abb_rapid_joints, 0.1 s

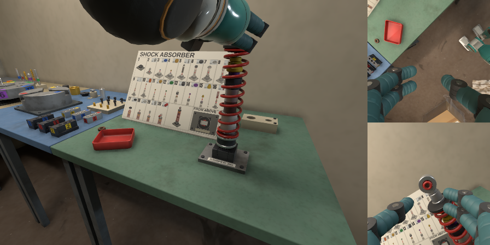R joints 134 5 -117 101 -142 97 82, 523 109 318, 100 -2 1, -1 -87 -49, 40, tips 0 -30 145, 12 28 147, -12 28 147. L joints 109 94 -58 125 -61 109 -75, 316 300 394, 8 10 -99, -72 -69 -13, 33, tips 0 26 145, 12 -24 146, -12 -24 146. Torso joints 472. Base. Head 25 24. Camera 191 40 278, 83 39 -40, 43 -90 0
T_ROB_R: MoveAbsJ [134.4,5.3,-117.3,101.0,-142.4,96.6,82.0], vmax, fine, tool0;
T_ROB_R: g_MoveTo 40.4;
T_ROB_R: Set_thumb [0.0,-29.7,145.4];
T_ROB_R: Set_index [11.5,27.9,147.0];
T_ROB_R: Set_middle [-11.5,27.6,146.9];
T_ROB_L: MoveAbsJ [109.1,94.3,-58.0,124.9,-60.5,109.1,-75.4], vmax, fine, tool0;
T_ROB_L: g_MoveTo 33.1;
T_ROB_L: Set_thumb [0.0,25.9,145.4];
T_ROB_L: Set_index [11.5,-24.5,146.4];
T_ROB_L: Set_middle [-11.5,-24.3,146.2];
Set_torso [472.5];
Set_base [0.0,0.0,0.0];
Set_head [25.4,23.9];

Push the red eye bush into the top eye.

T_ROB_R: MoveAbsJ [139.7,2.1,-117.3,105.6,-136.3,99.0,87.3], vmax, fine, tool0;
T_ROB_R: g_MoveTo 60.0;
T_ROB_R: Set_thumb [0.0,-39.3,145.2];
T_ROB_R: Set_index [11.5,38.0,146.8];
T_ROB_R: Set_middle [-11.5,37.7,146.7];
T_ROB_L: MoveAbsJ [109.3,94.4,-57.8,124.9,-60.4,109.2,-75.3], vmax, fine, tool0;
T_ROB_L: Set_thumb [0.0,26.0,145.6];
T_ROB_L: Set_index [11.5,-24.9,146.7];
T_ROB_L: Set_middle [-11.5,-24.8,146.4];
Set_head [25.6,23.8];
